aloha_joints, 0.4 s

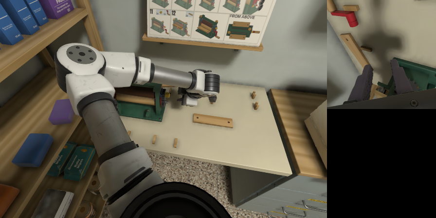R joints -49 107 106 120 120 83 3, 766 33 90, 49 40 -77, -83 -5 -56, 32. Torso joints 677. Base. Head 10 50. Camera 246 14 604, 64 12 -76, 18 -98 0
[-0.851, 1.871, 1.851, 2.093, 2.096, 1.448, 0.044, 0.29, 0.677, 0.000, 0.000, 0.000, 0.183, 0.868]

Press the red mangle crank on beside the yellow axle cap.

[-0.852, 1.757, 1.801, 1.858, 1.868, 1.247, 0.417, 0.29, 0.677, 0.000, 0.000, 0.000, 0.181, 0.868]
